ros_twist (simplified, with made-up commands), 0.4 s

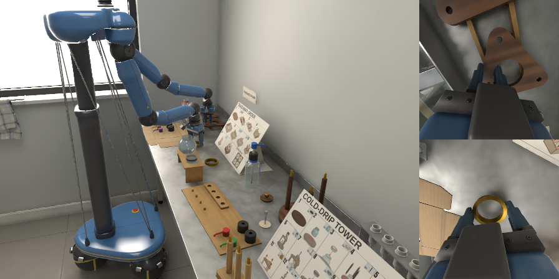R 478 -18 27, 7 5 -100, 50 -87 0, 75. L 659 295 37, 11 18 -98, 85 -52 0, 27. Base. Camera -15 -1750 824, 29 87 -40, 95 -31 1

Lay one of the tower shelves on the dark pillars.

right_twist: {linear: {x: 0.018, y: -0.025, z: 0.170}, angular: {x: 0.05, y: -0.10, z: -0.10}}
right_gripper: {position: 0.065}
left_twist: {linear: {x: 0.021, y: -0.055, z: 0.179}, angular: {x: 0.00, y: -0.07, z: -0.24}}
left_gripper: {position: 0.000}
cmd_vel: {linear: {x: 0.000, y: 0.000}, angular: {z: 0.000}}
